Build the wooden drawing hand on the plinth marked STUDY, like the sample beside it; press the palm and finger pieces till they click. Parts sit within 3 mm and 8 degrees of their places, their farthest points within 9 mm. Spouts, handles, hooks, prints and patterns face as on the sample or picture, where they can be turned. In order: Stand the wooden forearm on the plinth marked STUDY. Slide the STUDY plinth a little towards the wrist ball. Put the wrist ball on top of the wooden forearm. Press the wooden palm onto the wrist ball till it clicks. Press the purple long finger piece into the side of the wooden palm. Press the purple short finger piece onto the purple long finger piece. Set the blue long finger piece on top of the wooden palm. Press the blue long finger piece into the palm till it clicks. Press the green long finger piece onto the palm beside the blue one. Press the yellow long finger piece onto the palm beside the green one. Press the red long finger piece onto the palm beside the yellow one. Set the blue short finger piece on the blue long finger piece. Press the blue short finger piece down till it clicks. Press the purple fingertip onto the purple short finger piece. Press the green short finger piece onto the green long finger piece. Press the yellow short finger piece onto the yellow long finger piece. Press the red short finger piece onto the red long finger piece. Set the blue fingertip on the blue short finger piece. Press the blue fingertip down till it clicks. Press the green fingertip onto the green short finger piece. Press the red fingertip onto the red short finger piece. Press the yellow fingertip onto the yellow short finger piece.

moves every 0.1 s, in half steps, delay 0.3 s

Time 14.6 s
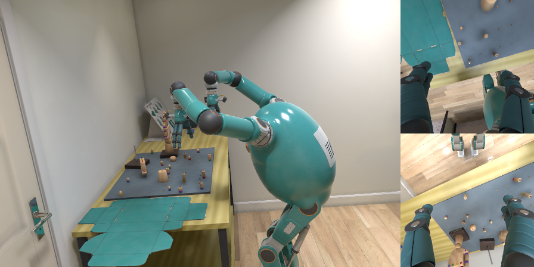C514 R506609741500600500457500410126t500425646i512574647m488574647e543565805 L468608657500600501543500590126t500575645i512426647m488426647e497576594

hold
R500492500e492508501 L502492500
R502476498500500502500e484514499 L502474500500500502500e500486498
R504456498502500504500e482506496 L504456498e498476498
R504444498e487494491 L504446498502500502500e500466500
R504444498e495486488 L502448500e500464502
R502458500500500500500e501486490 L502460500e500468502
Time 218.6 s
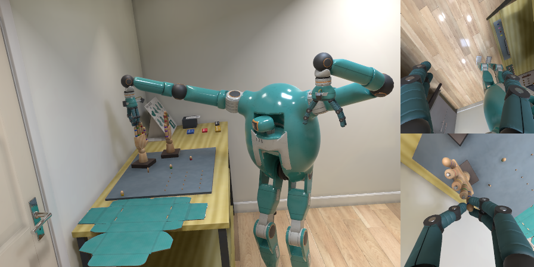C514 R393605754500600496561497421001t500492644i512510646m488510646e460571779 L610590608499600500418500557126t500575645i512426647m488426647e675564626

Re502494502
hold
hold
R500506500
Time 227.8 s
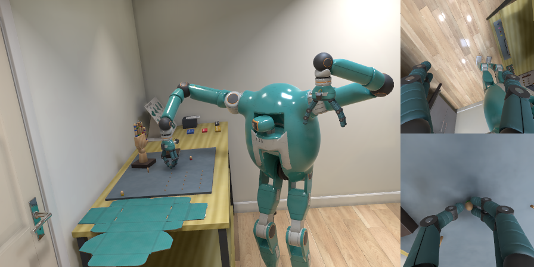C514 R438664735500600500576500435009t500487646i512513647m488513647e467571796 L610590608499600500418500557126t500575645i512426647m488426647e675564626

Rt500508497i500494498m500494498
Ri500494498
Rm500494498
hold
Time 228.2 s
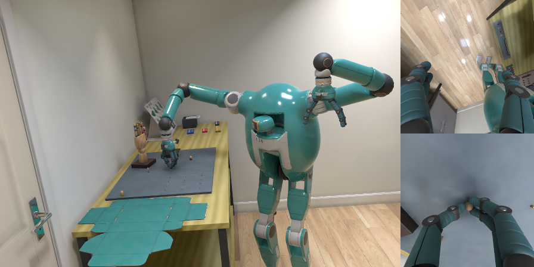C514 R438664735500600500576500435005t500489645i512511646m488511646e467571796 L610590608499600500418500557126t500575645i512426647m488426647e675564626

hold
R500478502
R495452503500498500500
R483426507500496500500
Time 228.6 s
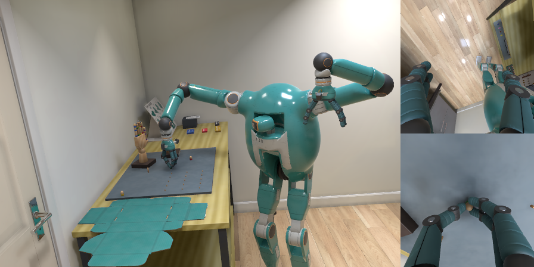C514 R438664735500600500576500435004t500490645i512510646m488511646e467571796 L610590608499600500418500557126t500575645i512426647m488426647e675564626

R471410513500494498500
R462404520500492498500
R456406523500492500500
R452410522500492500500
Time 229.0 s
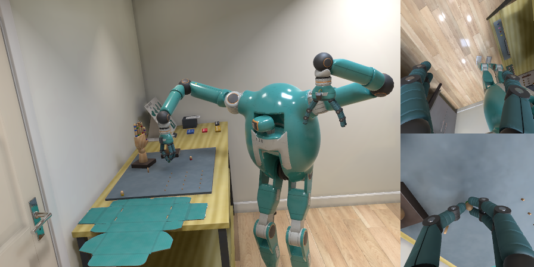C514 R435650737500600500577500437004t500490645i512510646m488511646e470565798 L610590608499600500418500557126t500575645i512426647m488426647e675564626

R451410524502490500500
R449412526502490500500
R447414527500490500500
R445416527500490500500
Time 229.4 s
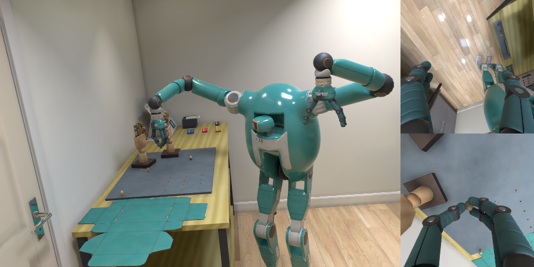C514 R425630742500600499582500442004t500490645i512510646m488511646e472562800 L610590608499600500418500557126t500575645i512426647m488426647e675564626

R440416528502490500500
R440420528502492500500
R440424528502492500500
R447438527502494500500
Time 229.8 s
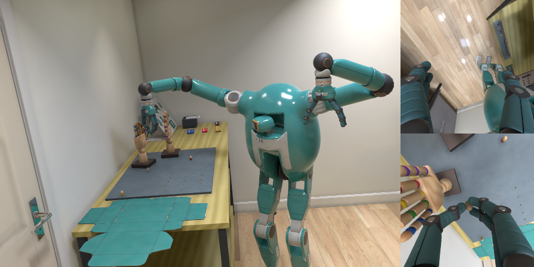C514 R413611748500600499586499449004t500490645i512510646m488511646e469565796 L610590608499600500418500557126t500575645i512426647m488426647e675564626

R456454523502496500500
R460464520502496500500e483492446
R467482517e489486458
R473502516
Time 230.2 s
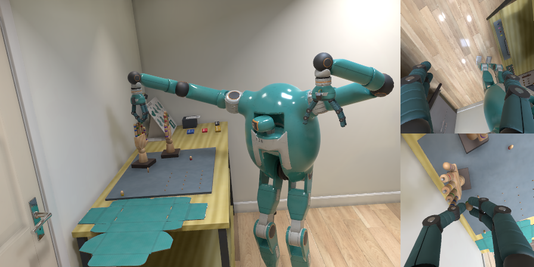C514 R401598754501600499588499453004t500490645i512510646m488511646e463569785 L610590608500600500418500557126t500575645i512426647m488426647e675564626

R482512509
R491504505
hold
hold
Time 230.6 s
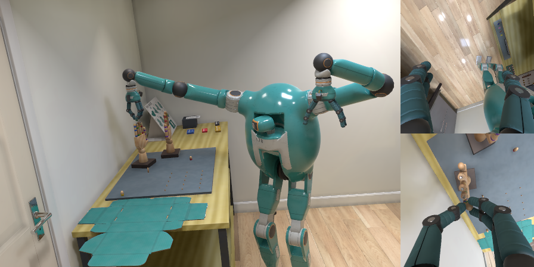C514 R396596756501600500589499454004t500490645i512510646m488511646e461568778 L610590608500600500418500557126t500575645i512426647m488426647e675565626

R497504508498498500500
R495510515496498499500
R496514513494500499500
R499514506494502499500
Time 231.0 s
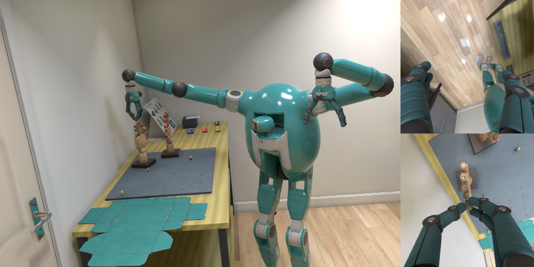C514 R395597757500600500589499455004t500490645i512510646m488511646e461568778 L610590608499600500418500557126t500575645i512426647m488426647e675564626

R500512500
R500510500498500500500
hold
hold
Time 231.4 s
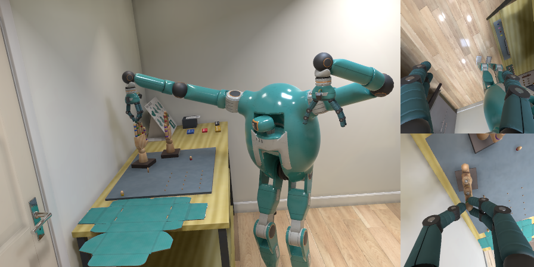C514 R395600759501600496589497454003t500490645i512510646m488511646e461569780 L610590608499600500418500557126t500575645i512426647m488426647e675564626

hold
R498506498t500510496i500494498m500490496
R498510500t500513494i500492497m500488495
R498514500i500492497
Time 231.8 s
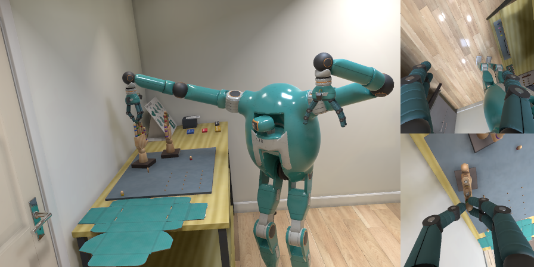C514 R395600759501600495589497455003t500490645i512509646m488511646e461569781 L610590608499600500418500557126t500575645i512426647m488426647e675564626

R498516500i500492497m500488495
R498516500
R496518499
R496516499
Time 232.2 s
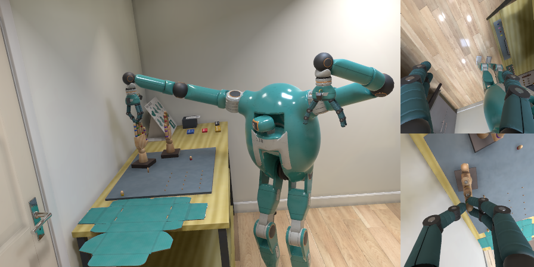C514 R395601759501600495589497455002t500491644i512509646m488510646e462569781 L610590608499600500418500557126t500575645i512426647m488426647e675564626

R496516499
R496516499
Ri500491496m500490496
hold
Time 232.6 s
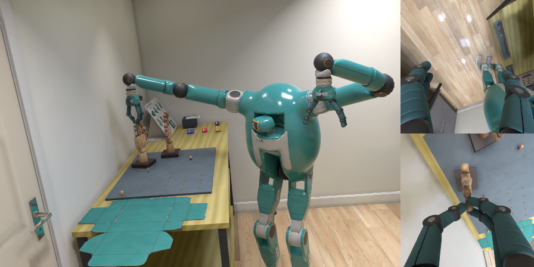C514 R395602759501600495589497455002t500490644i512508645m488510645e462569782 L610590608499600500418499557126t500575645i512426647m488426647e675564626

hold
R498508500
R500500500t500510496i500493498m500492498
R500500498t500503498i500498499m500497499
R500500498t500499500i500501500m500501500
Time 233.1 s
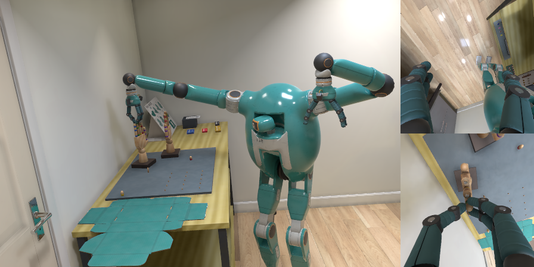C514 R395602759501600495589497455002t500490644i512508645m488510645e462569782 L610590608499600500418499557126t500575645i512426647m488426647e675565626

Rt500498500i500502500m500502500
Rt500497500i500503500m500503500
Rt500497500i500504500m500504500
Ri500504500
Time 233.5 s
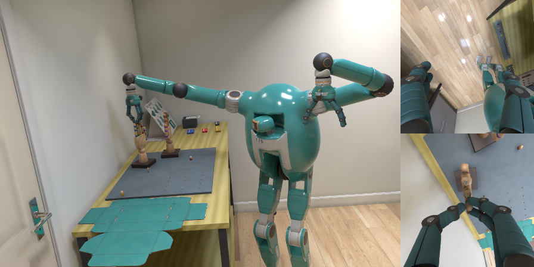C514 R395602759501600495589497455005t500488645i512510645m488511646e462569782 L610590608499600500418500557126t500575645i512426647m488426647e675564626

hold
Rt500499500
Rt500498500i500502500m500501500
Rt500497501i500502501m500502501
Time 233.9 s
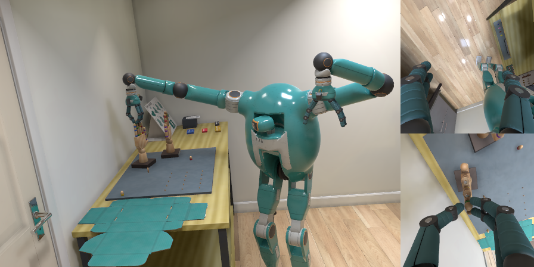C514 R395602759501600495589497455013t500485645i512514645m488515646e462569782 L610590608499600500418500557126t500575645i512426647m488426647e675564626

Ri500502501
Ri500502501
R502496500t500496500i500504501m500503500
R506478501500498500500m500503500
R514462500
R538470500502494500500
R564486503502492500500
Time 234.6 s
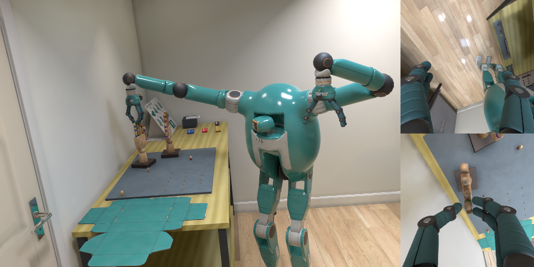C514 R396600759501600495589497455021t500480645i512518647m488518647e462569782 L610590608499600500418500557126t500575645i512426647m488426647e675564626

R584504506500488500500
R599522505500484500500
R605540504500482498500
R603552503501482496500e574460567
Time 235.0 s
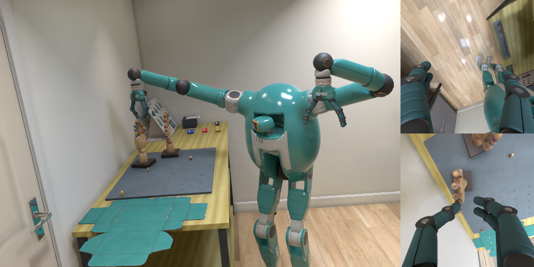C514 R407596759500600496592498460023t500479645i512519647m488519647e469564795 L610590608499600500418500557126t500575645i512426647m488426647e675564626

R599560503500482498500
R595564504500480498500
R592566506500478498500
R588568505500478498500
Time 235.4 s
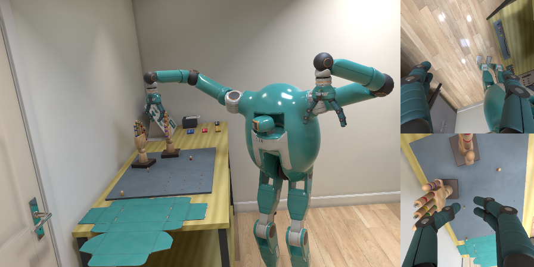C514 R429606760501600498596499473023t500479645i512519647m488519647e485555810 L610590608499600500418500557126t500575645i512426647m488426647e675564626

R583574504500480500500
R577580503500480500500
R570584504500480498500
R564588503500480498500
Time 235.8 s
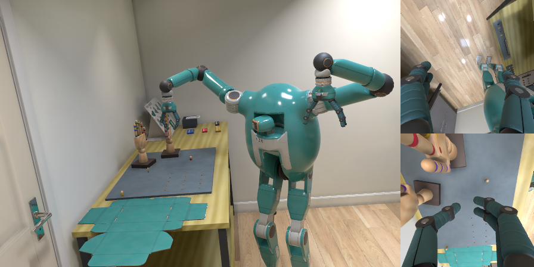C514 R448621761501600499599499488023t500479645i512519647m488519647e497551818 L610590608499600500418500557126t500575645i512426647m488426647e675564626

R554592503500482500500
R542596501502486500500
R528586501500490500500
R514566500500492500500
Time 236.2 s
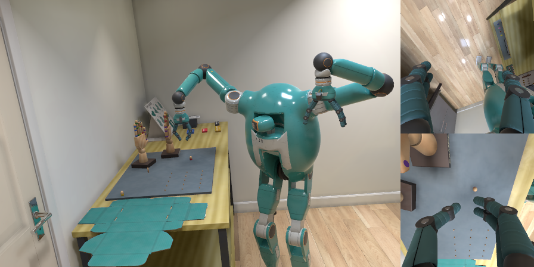C514 R462640762501600500600499502023t500479645i512519647m488519647e500550819 L610590608499600500418500557126t500575645i512426647m488426647e675564626

R506540501
hold
R500502500
hold
